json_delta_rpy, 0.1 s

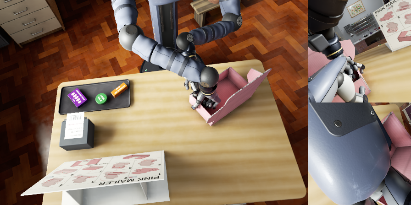R 626 -64 25, 25 -51 -83, -23 80 -56, 23, tips 16 20 107, 17 73 107, 6 43 74, -10 40 66, -22 39 60. L 571 -85 69, 47 -17 -87, -88 -8 -46, 29, tips 16 -16 107, 16 -78 107, 6 -43 75, -10 -40 66, -22 -39 59. Camera 1003 -280 943, -45 4 -89, 28 95 -10

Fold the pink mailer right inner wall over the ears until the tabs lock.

{"right": {"position": {"x": -0.7, "y": 0.0, "z": 0.6}, "grip": 0.23}, "left": {"position": {"x": -0.8, "y": -0.1, "z": 0.2}}}
